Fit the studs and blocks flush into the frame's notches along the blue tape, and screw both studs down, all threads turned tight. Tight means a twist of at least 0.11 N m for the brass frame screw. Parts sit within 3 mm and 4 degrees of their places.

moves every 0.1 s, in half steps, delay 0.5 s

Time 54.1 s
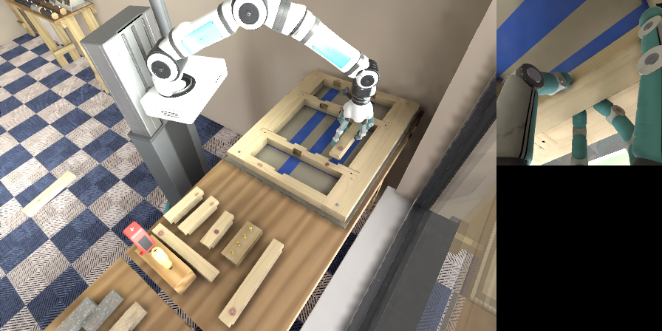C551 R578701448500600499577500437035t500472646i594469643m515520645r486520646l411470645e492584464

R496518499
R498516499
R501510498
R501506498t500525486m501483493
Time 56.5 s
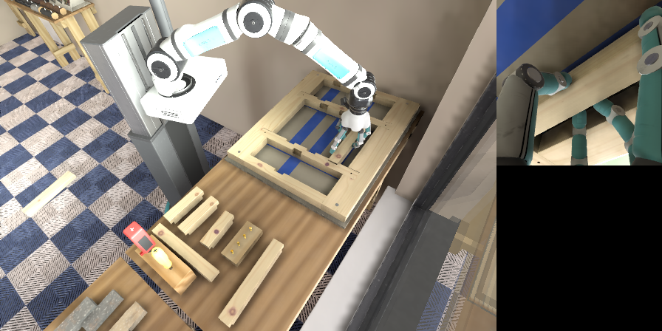C551 R577711448500600499577500437035t500473646i594469643m515520646r486520646l411470645e495589463

Rm501501500r499500500l500501500
Rt500498500m503502500r497502500l500501500
Rt500497500m503502500r497502500
Rr497502500
Rt500500499m501501500r499501500
Rt500501500
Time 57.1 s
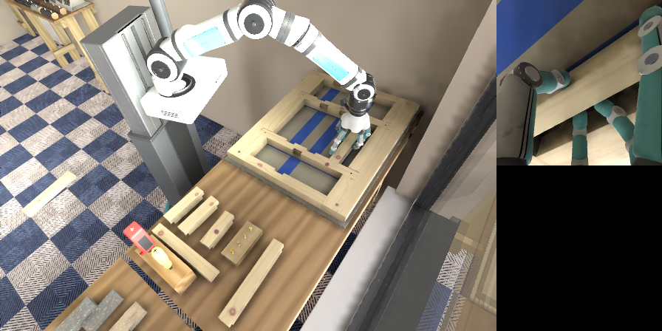C551 R578712448500600499577500437040t500470647i594469643m515522646r485522647l410469644e496591463

hold
Rt500501500
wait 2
R498486499
R497474497t500499500m500501500
R493456489t500497500i509497494m502503500r498503500l490497495
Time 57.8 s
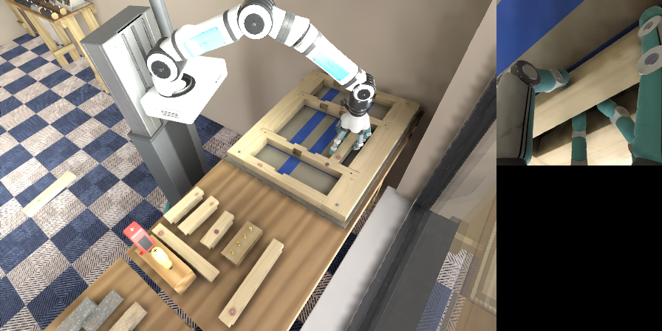C551 R577713448500600499577500437045t500469646i594469643m518524646r482524647l411470644e496591463

R488446476499500497500i514496490l484495490
R475452446498500493500i514496490r498503500l486496492
R462472418496500488500i510497492l488497492
R455486402494500481500i507498494m500501501l491498494
R453490402491498478500l493498494
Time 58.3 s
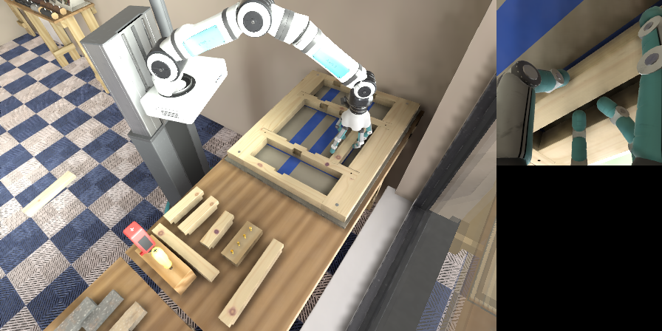C551 R577709447500600499577500437045t500468646i594469643m518525646r482524647l410470644e495589463

R451490403488498476500
R449492406486500475500
R447494408483500477500l497499497
R445494407482500479500
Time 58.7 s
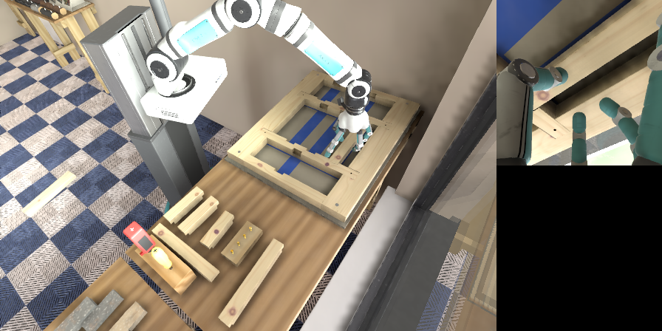C551 R572701434507600497577493437052t500466646i609465633m520527646r480527647l393465634e489580459

R442494408483500483500
R442496410483500487500
R442498410486502493500
R439498411487502495500
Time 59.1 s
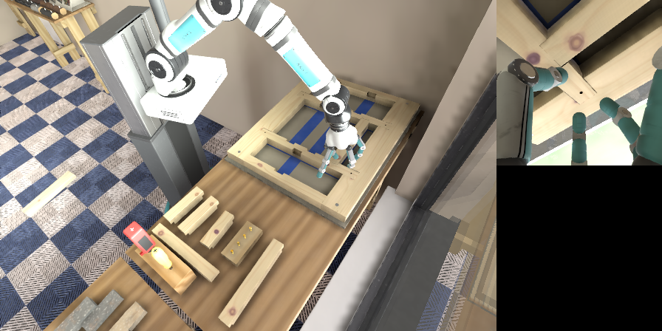C551 R562700413525596489575474439052t500466646i612464630m520528647r480528647l389464631e480570451

R437496412488502498500i501500499
R434496414489502502500
R433498415493502506500
R433500417497502509500
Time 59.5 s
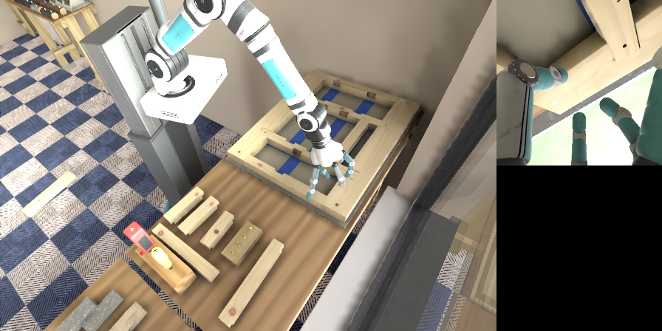C551 R552699396535591478571459443052t500466646i612464630m520528647r480528647l388464630e472566444

R431500417500502513500
R428498418501500515500
R427500420504500517500
R426500423510502519500
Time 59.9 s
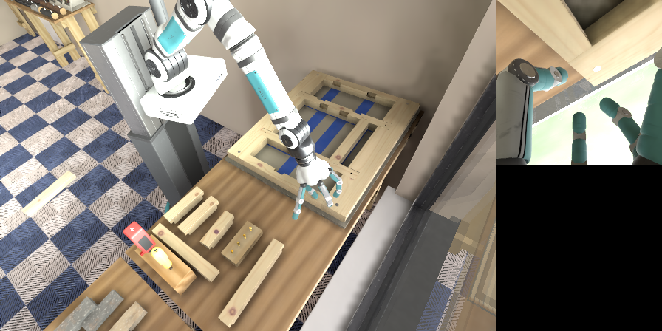C551 R537699374535588469570453446052t500466646i613464629m520528647r480528647l388463630e466565437

R424500425514502520500
R424502425516500519500
R423502426518500520500
R421504430521500518500
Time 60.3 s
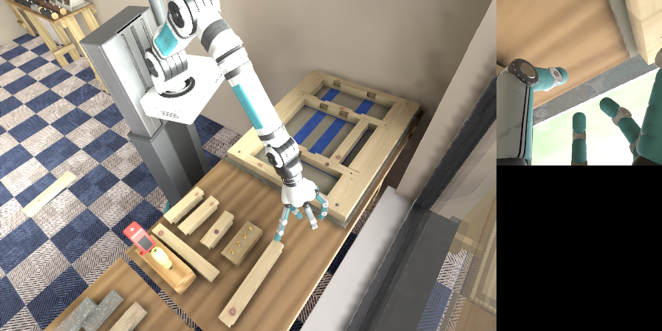C551 R522699357527591470574460446052t500466646i613464629m520528647r480528647l388463630e460567429

R419506431522500517500
R420508434520500514500
R427508443515500510500
R440510454511500506500
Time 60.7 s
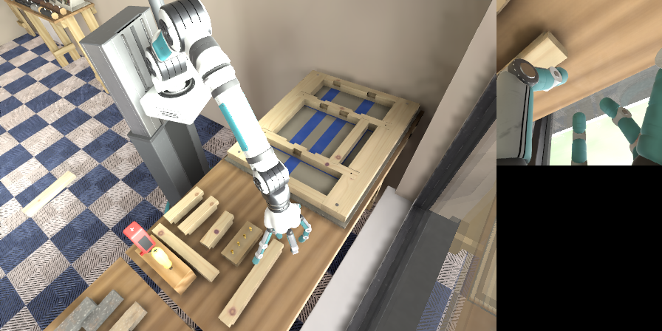C551 R506700340514597480578477442052t500466646i613464629m520528647r480528647l388463630e455572419

R456510469
R470510483501500503500
R486504493
hold
